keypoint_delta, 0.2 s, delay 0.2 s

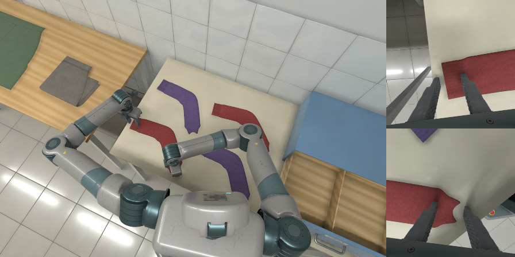R -87 1250 319, 0 100 0, 26 0 -97, 55. L -325 1250 582, 0 100 0, 94 0 -34, 44. Base. Camera 1264, 0 92 40, 100 0 0

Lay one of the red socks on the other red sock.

R498504508506501475494500522 L505504498483501506519501493
